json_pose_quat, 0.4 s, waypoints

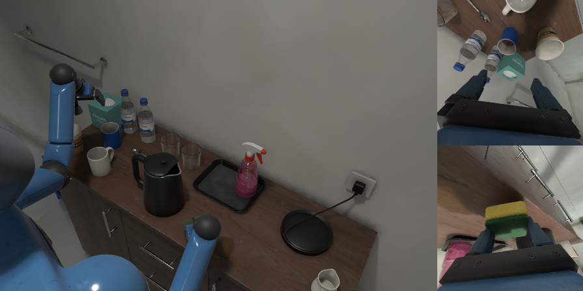R 529 -54 44, 33 41 -85, -77 63 0, 65. L 635 528 276, 48 27 -84, -57 82 -6, 94. Camera -27 -468 1059, 63 39 -67, 55 -83 4
{"right": {"position": [0.529, -0.054, 0.044], "rotation": [0.248, -0.411, 0.869, 0.120], "gripper": 0.065}, "left": {"position": [0.635, 0.528, 0.276], "rotation": [0.280, -0.294, 0.912, 0.057], "gripper": 0.094}}

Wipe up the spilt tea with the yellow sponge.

{"right": {"position": [0.532, -0.074, 0.043], "rotation": [0.263, -0.275, 0.922, 0.077], "gripper": 0.045}}
